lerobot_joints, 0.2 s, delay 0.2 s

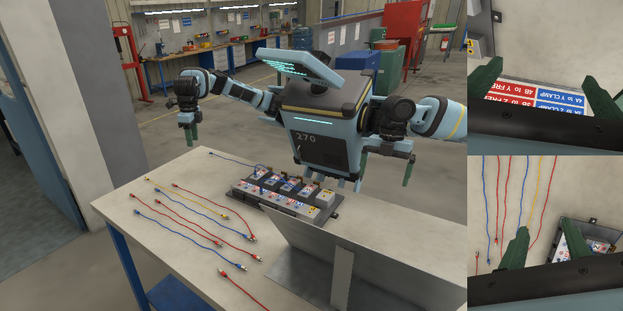R joints 152 32 -116 68 -64 99 93, 583 -286 283, 1 -6 -100, -89 -45 2, 46. L joints 138 77 -84 132 -77 101 -124, 372 336 207, 19 0 -98, 0 100 0, 110. Torso joints 417. Base. Camera 1187 481 686, -65 -61 -45, -64 76 -10
{"right_j1.pos": 152.1, "right_j2.pos": 32.1, "right_j3.pos": -115.8, "right_j4.pos": 67.7, "right_j5.pos": -63.6, "right_j6.pos": 98.6, "right_j7.pos": 93.2, "right_grip.pos": 41, "left_j1.pos": 137.5, "left_j2.pos": 76.8, "left_j3.pos": -83.7, "left_j4.pos": 131.9, "left_j5.pos": -77.0, "left_j6.pos": 100.9, "left_j7.pos": -123.6, "left_grip.pos": 100, "t1.pos": 417.0, "forward.pos": 0.0, "left.pos": 0.0, "turn_left.pos": 0.0}

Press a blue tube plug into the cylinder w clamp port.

{"right_j1.pos": 152.8, "right_j2.pos": 33.9, "right_j3.pos": -121.8, "right_j4.pos": 64.8, "right_j5.pos": -77.0, "right_j6.pos": 96.9, "right_j7.pos": 91.6, "right_grip.pos": 41, "left_j1.pos": 137.5, "left_j2.pos": 76.7, "left_j3.pos": -83.7, "left_j4.pos": 131.9, "left_j5.pos": -77.0, "left_j6.pos": 100.9, "left_j7.pos": -123.6, "left_grip.pos": 100, "t1.pos": 417.0, "forward.pos": 0.0, "left.pos": 0.0, "turn_left.pos": 0.0}
